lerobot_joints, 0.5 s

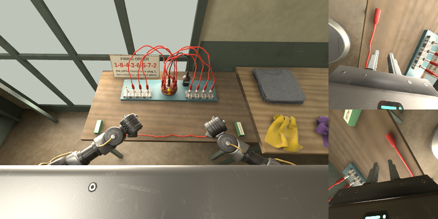R joints 7 31 -51 106 25 -85 -36, 424 -282 67, 35 -27 -90, -82 37 -43, 27. L joints 11 22 -51 107 1 -93 -36, 423 175 89, 34 18 -92, 94 2 35, 27. Torso joints 918. Base. Head 0 60. Camera 117 -1 817, 50 0 -87, 0 -100 0
{"right_j1.pos": 7.0, "right_j2.pos": 30.7, "right_j3.pos": -50.7, "right_j4.pos": 105.6, "right_j5.pos": 25.1, "right_j6.pos": -85.5, "right_j7.pos": -36.0, "right_grip.pos": 24, "left_j1.pos": 11.0, "left_j2.pos": 22.1, "left_j3.pos": -51.2, "left_j4.pos": 107.3, "left_j5.pos": 1.4, "left_j6.pos": -92.7, "left_j7.pos": -36.2, "left_grip.pos": 24, "t1.pos": 918.4, "forward.pos": 0.0, "left.pos": 0.0, "turn_left.pos": 0.0, "pan.pos": -0.1, "tilt.pos": 60.0}

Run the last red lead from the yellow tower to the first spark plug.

{"right_j1.pos": 8.3, "right_j2.pos": 27.4, "right_j3.pos": -45.9, "right_j4.pos": 100.4, "right_j5.pos": 15.7, "right_j6.pos": -98.9, "right_j7.pos": -50.3, "right_grip.pos": 24, "left_j1.pos": 7.9, "left_j2.pos": 19.2, "left_j3.pos": -40.0, "left_j4.pos": 101.8, "left_j5.pos": -1.9, "left_j6.pos": -100.7, "left_j7.pos": -50.4, "left_grip.pos": 24, "t1.pos": 918.4, "forward.pos": -0.1, "left.pos": 0.0, "turn_left.pos": 0.0, "pan.pos": 0.0, "tilt.pos": 60.0}
